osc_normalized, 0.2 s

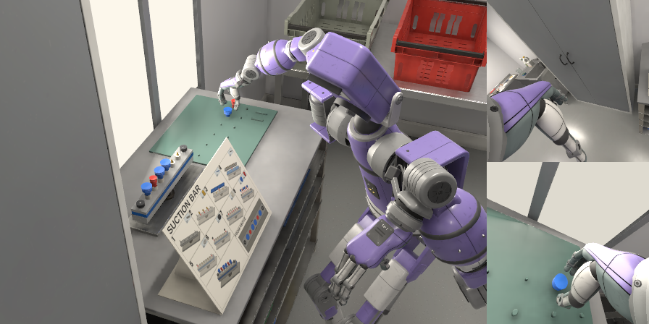R 77 -781 841, 0 0 -100, 34 -94 0, 47, tips 15 16 124, 23 78 125, 6 78 125, -10 40 66. L 434 388 1221, 0 0 -100, -100 0 0, 96, tips 15 12 123, 21 -106 124, 4 -106 125, -13 -107 122. Base. Camera 959 881 2033, -39 -68 -62, -87 50 0

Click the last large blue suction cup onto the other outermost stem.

[0.025, -0.017, -0.090, 0.000, 0.000, 0.000, 0.19, -0.001, 0.034, -0.001, 0.002, -0.035, 0.000, 0.000, -0.034, 0.000, 0.000, 0.000, 0.000, 0.000, 0.000, 0.000, 0.000, 0.000, 0.000, -1.00, 0.000, 0.000, 0.000, 0.000, 0.000, 0.000, 0.000, 0.000, 0.000, 0.000, 0.000, 0.000, 0.000, 0.000, 0.000]
